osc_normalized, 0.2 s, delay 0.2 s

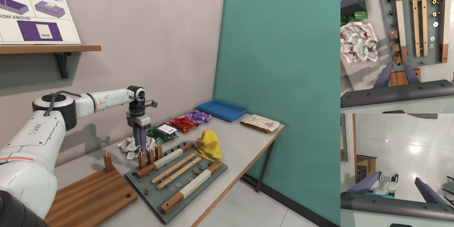R 416 -145 416, 0 0 -100, 0 -100 0, 128. L 437 632 160, 0 0 -100, 1 -100 0, 41. Base. Head 49 24. Camera 131 70 609, 60 69 -41, 75 -66 0

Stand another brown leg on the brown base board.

[0.000, 0.000, 0.000, 0.000, 0.000, 0.000, -1.00, 0.000, -0.001, -0.095, 0.000, 0.000, 0.000, 0.36, 0.000, 0.000, 0.000, 0.000, 0.000]
